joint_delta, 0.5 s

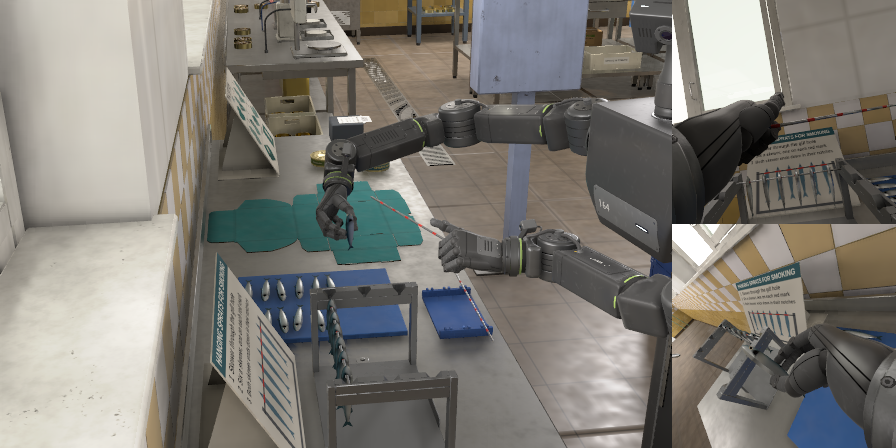R joints 74 61 -83 70 146 -59 7, 567 -275 224, -31 87 -39, 93 20 -30, 13, tips 13 26 104, 20 52 105, 6 52 105, -9 35 47, -19 35 43. L joints 76 48 -96 133 -20 -63 126, 509 27 286, 60 -60 -53, -73 -13 -67, 0, tips 45 -84 65, 19 -39 47, 4 -37 45, -10 -36 41, -24 -37 43. Torso joints 825. Base. Camera 1015 1214 890, -25 -89 -39, -96 28 -2

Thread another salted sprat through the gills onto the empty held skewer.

R237486802552683525367487t501510497i499494498m500495498r500500500l500500500 L499500500500499500501500t500500500i500499499m500499499r500499499l500500500 B500500500
